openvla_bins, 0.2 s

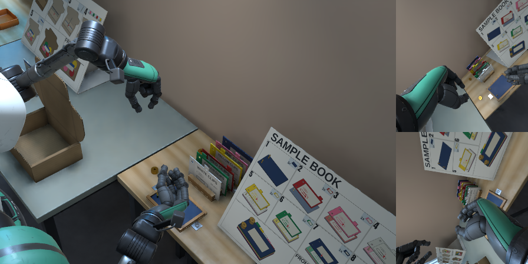R -65 93 1079, -14 -83 54, 68 32 66, 17, tips 15 31 124, 21 63 125, 4 63 125, -12 63 122, -27 65 109. L -125 -62 1100, -4 73 68, -89 29 -36, 6, tips 15 -31 124, 15 -62 125, 6 -44 74, -10 -40 66, -21 -39 60. Base. Camera 1000, 4 -73 -68

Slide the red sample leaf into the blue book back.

128 128 128 128 128 128 44 128 128 128 128 128 128 128 128 128 128 128 128 128 128 128 128 128 128 128 128 128 17 128 128 128 128 128 128 128 128 128 128 128 128 128 128 128 147 99 136
